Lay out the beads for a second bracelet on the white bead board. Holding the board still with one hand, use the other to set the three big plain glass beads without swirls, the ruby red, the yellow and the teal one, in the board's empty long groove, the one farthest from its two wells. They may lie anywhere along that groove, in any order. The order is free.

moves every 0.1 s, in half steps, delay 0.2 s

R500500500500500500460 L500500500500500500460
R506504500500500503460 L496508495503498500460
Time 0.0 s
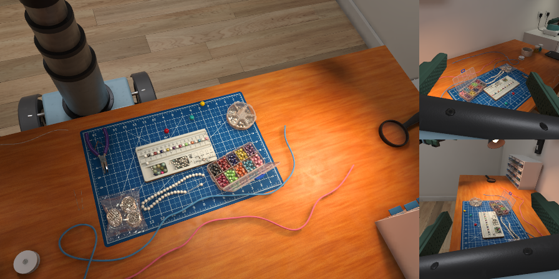C564 R428608312598507518519469407110e337646353 L549598388465507407409520535110e510632467

R514510504500500506460 L488520489508492501460
R528520505501500510460 L479534478517486504460
R541530507501502517460 L471550469521482506460
R552542508503502521460 L467560465526478506460
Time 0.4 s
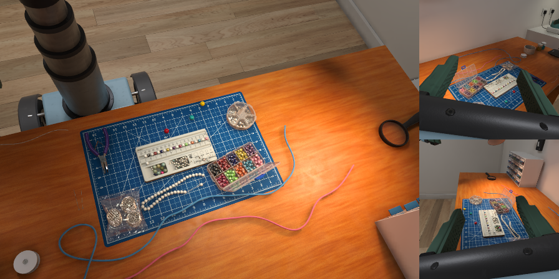C564 R432611313598511518520470407057e338645352 L547602385470513405406516531067e507633469

R560548509502502524460 L467562465526476506471
R564552511502502527472 L466564466526478506500
R564552511502502527500 L466564466526478506500
R564554511502502527500e550496481 L469564466528476505500
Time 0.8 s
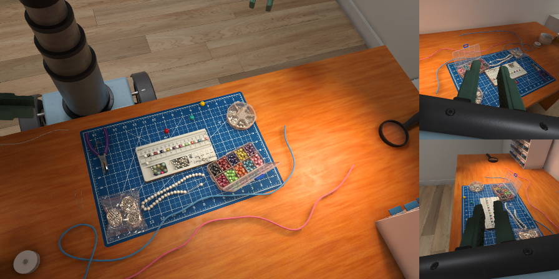C564 R444621315594528517524476406000e344644348 L539616377485530406402507518024e499634475

R562554511501502528500e554494483 L467564468529476507500
R562554511501502528500e554492483 L468566469528476508500e495504497
R562556511502502527500e555490484 L470566468526478506500e497514484
R559560510502502527500e558490488 L471566469528478505500e490532464
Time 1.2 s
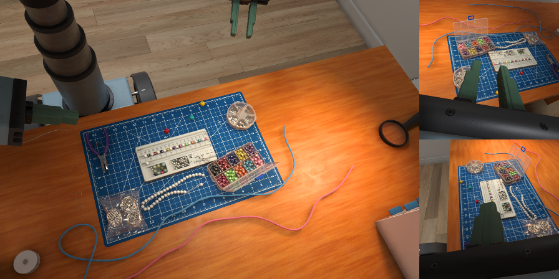C564 R458633317587547516527482405000e355643344 L532630370499548412400500501024e496633477

R557560509502502527500 L471568472528476505500e473552441
R556560510502502527500 L471568472526476506500e455562423
R555562509502502527500 L474570472526476506500e443562412
R549564508502502527500 L475570474528476505500e431556407
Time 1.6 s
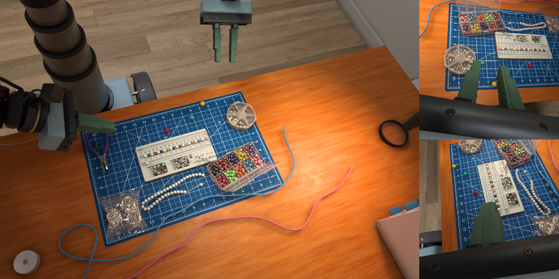C564 R471646320576563516529490405000e368640342 L525644363511565424401497484024e490643465

R543568508501502526500 L475572477528478505500e426546408
R534562505501502523500 L477572480526478506500e430532418
R522554505501500520500 L481572484526478506500e437520430
R513540502502500514500 L489558491522482505500e452510447
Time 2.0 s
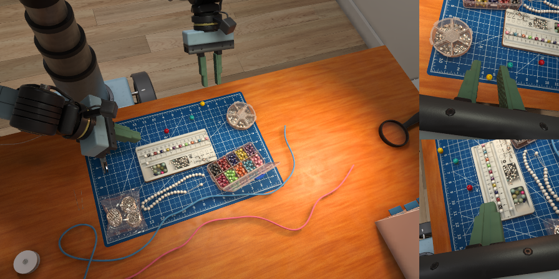C564 R481660321562577517529497404000e380637341 L520660358519579441406498466024e475654446

R506528500499502508500 L495540497515488503500e469504466
R503514500498502504500 L497524500508494501500e483502483
R501506502500500503500 L500508500503498500500
hold
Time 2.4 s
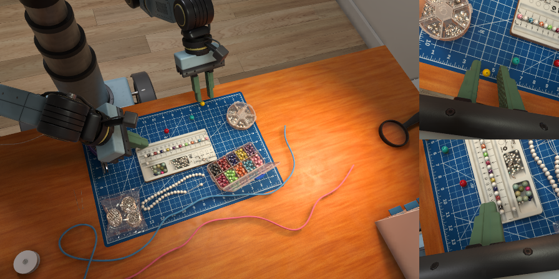C564 R483667321556581516528500404000e384635341 L518669356523586454410500457024e467655437

hold
L500502500
R498508501 L500506500e492500497
R497518500 L499510498e482500492
R496526501 L500518497e477500491
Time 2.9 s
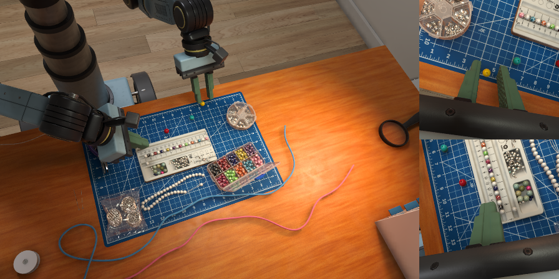C564 R483667321555582516529500404000e385635341 L518670356523586454410500457024e466655437

R498526501 L499524498e475498492
R498524501 L499522498e476498494
R500518500 L500518500e479498491
R499514498 L500512500e481500490
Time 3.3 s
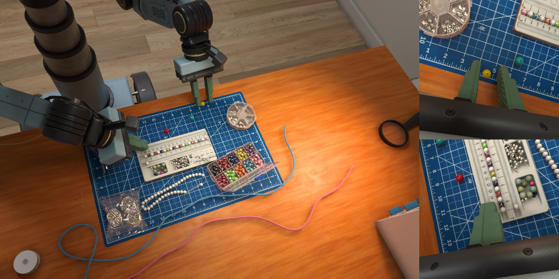C564 R483673322555582516529500404000e384636343 L518674356522586454410500457024e461655435

R500508500 L500508500e482500489
hold
hold
hold
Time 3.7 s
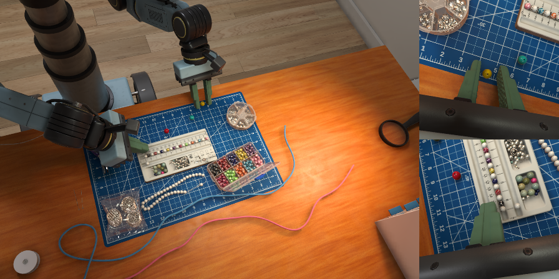C564 R483674322556581516529500404000e384636343 L518676356523586454410500457024e458655433

hold
L500500500500500500486
hold
hold
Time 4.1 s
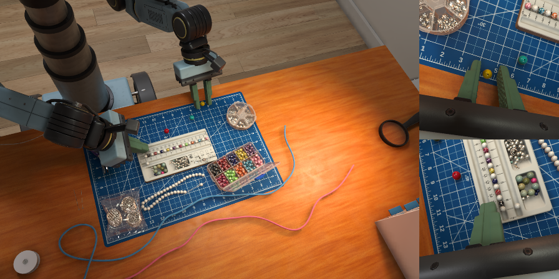C564 R483674322556581516529500404000e384636343 L518676356523586454410501457024e458655433

L500502500500500500497
hold
L500502500501500502497
L499500498
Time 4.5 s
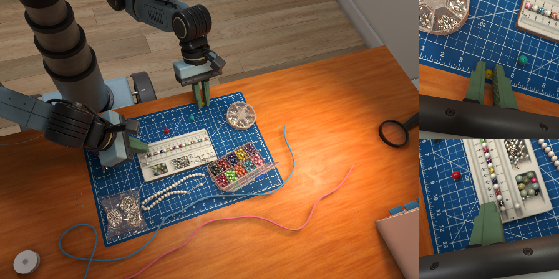C564 R483674322556581516529500404000e384636343 L518676356523586454410501457012e458655433

L500494494
L498484488500502500500e492498475
L494476468500504500500e487498451
L490474445500506500500e498498439
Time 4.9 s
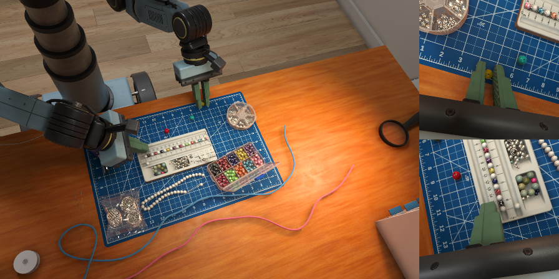C564 R483674322556581516529500404000e384636343 L518675355522586454410500457012e458655431

L488482434500506500500e510498444
L488492434500506500500
L489498441500506500500
L491502450498506501500
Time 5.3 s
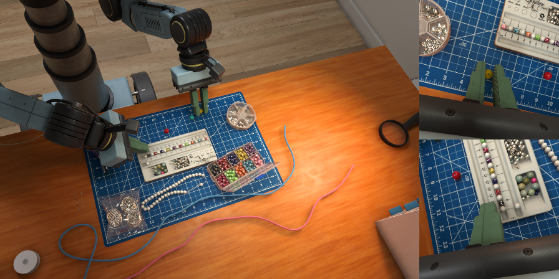C564 R483674322556581516529500404000e384636343 L516671345521586453408500460012e458654421

L493508461498504501500
L494512471500504500500
L497512481
L501512492
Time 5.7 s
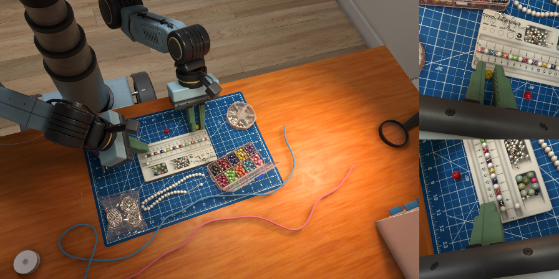C564 R483674322556581516529500404000e384636343 L514671334518586452407500464012e459653414

hold
hold
hold
hold
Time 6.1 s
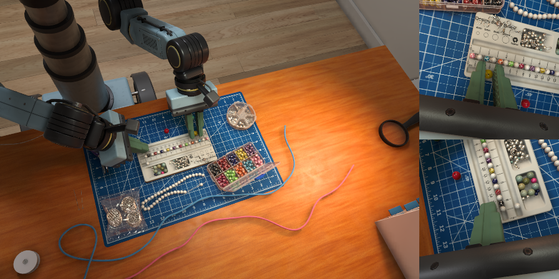C564 R483674322556581516529500404000e384636343 L514673332518586452406500465012e459653412

L500502500500500500512
hold
hold
hold
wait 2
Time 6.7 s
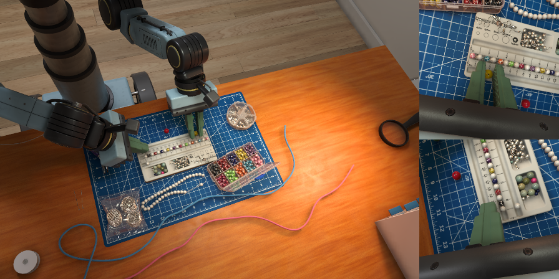C564 R483674322556581516529500404000e384636343 L514674332518586452406500465012e459653413

hold
hold
L501494502
L500482506500502500500
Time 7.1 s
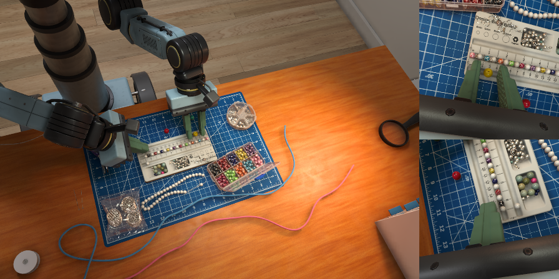C564 R483674322556581516529500404000e384636343 L513674332518586452406500465024e459653413

L496474520500506500500e506504513
L488480547500510500500e501508538
L485492560500512500500
L489506546500510500500
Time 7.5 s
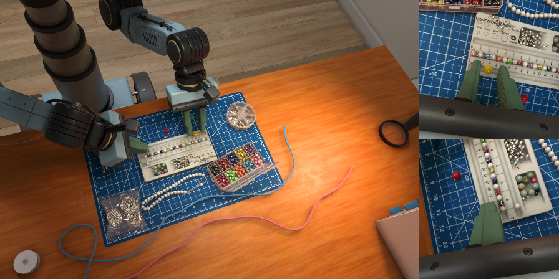C564 R483674322556581517529500404000e384636343 L513670335517586451405500468024e460654416

L494512526
L498510510
L500504503
hold
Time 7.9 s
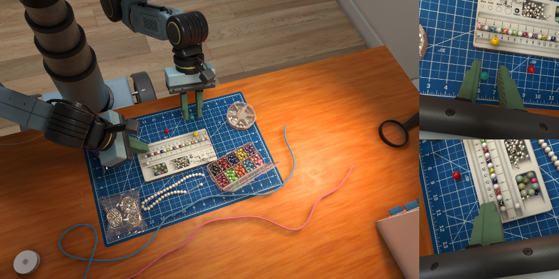C564 R483674322556581516529500404000e384636343 L510671344514586451404500473024e458655423

hold
hold
hold
hold
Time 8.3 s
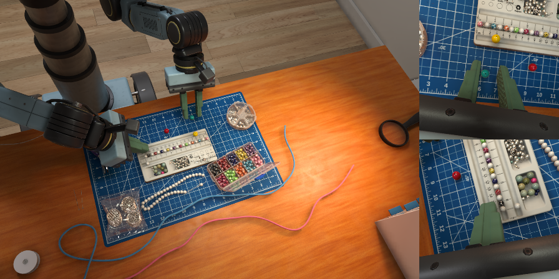C564 R483674322556581516529500404000e384636343 L511671344514586451404500473024e458655423

hold
L500506500
L500514500
L500520500
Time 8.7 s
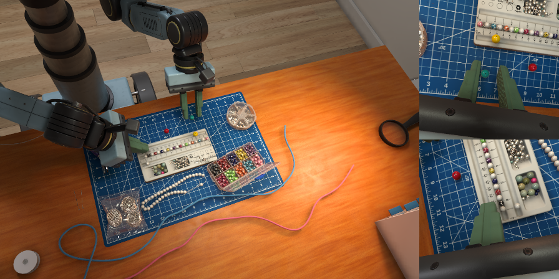C564 R483674322556581516529500404000e384636343 L511671344514586451404500473024e458655423

L500522500
L500516500
L500510500
L500506500
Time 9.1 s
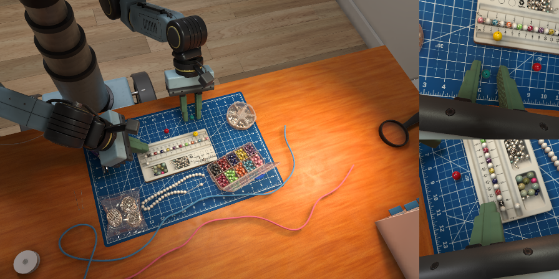C564 R483674322556581516529500404000e384636343 L510675344514586451404500473024e457655424

hold
hold
hold
hold
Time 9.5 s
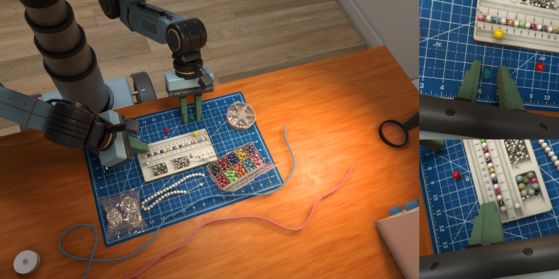C564 R483674322556581516529500404000e384636343 L510676344514586451404500473024e456654425

hold
hold
hold
hold
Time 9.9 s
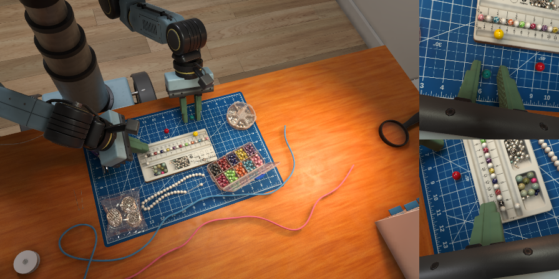C564 R483674322556581516529500404000e384636343 L510676344514586451404500473024e456654425

hold
hold
hold
hold
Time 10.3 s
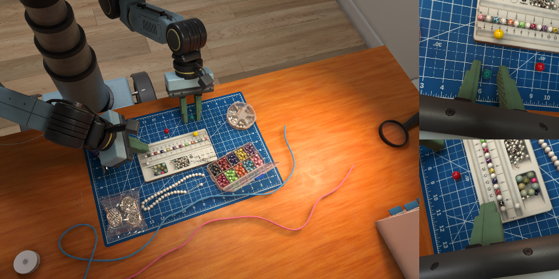C564 R483674322556581516529500404000e384636343 L510676344514586451404500473024e456654425

hold
hold
L502500499500500500486
hold
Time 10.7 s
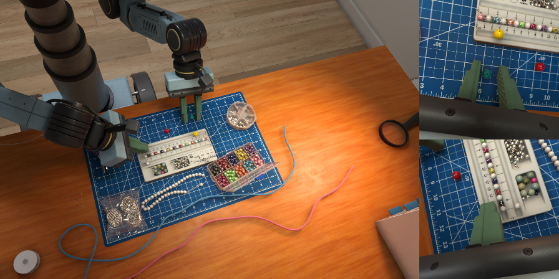C564 R483674322556581516529500404000e384636343 L510676344514586451404500473024e456654425

hold
L500500500500500500497
hold
L500500500500500500497
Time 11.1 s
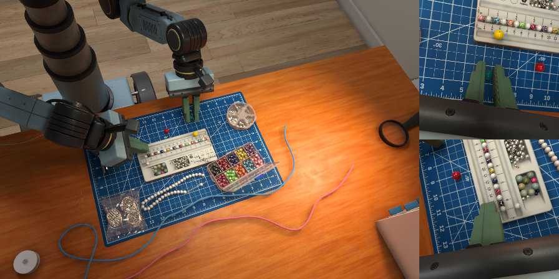C564 R483674322556581516529500404000e384636343 L511676344514586451404500473012e457654424

hold
L499492496
L497482490e508500491
L491474471
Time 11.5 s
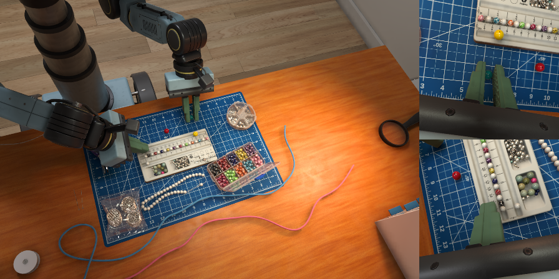C564 R483674322556581516529500404000e384636343 L511676344514586451404500473012e457654424

L487474454
L483484446
L481496450
L488506461
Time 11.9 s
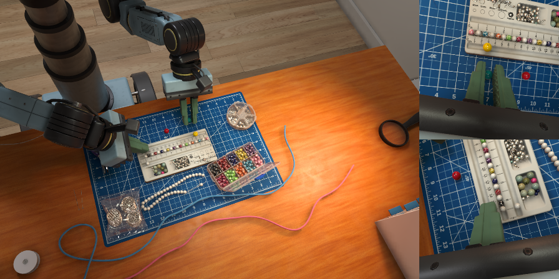C564 R483674322556581516529500404000e384636343 L509671338514586451404500473012e458654419

L491512471
L494514484
L498512491
L500508497
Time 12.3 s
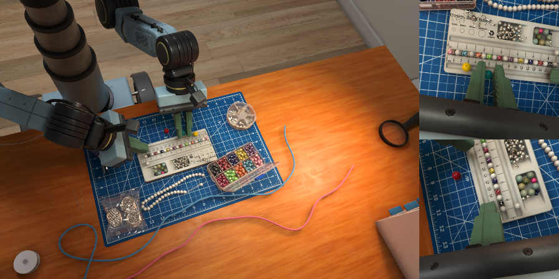C564 R483674322556581516529500404000e384636343 L506672329514586451404500473012e457653412

hold
hold
L500500500
hold
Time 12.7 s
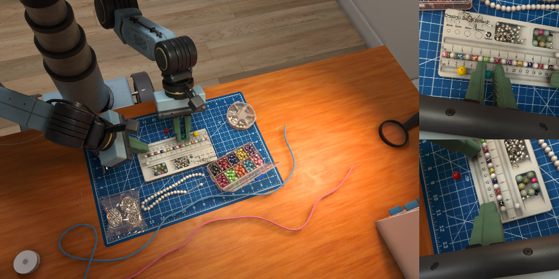C564 R483674322556581516529500404000e384636343 L505673328514586451404500473012e457653412

hold
hold
hold
hold
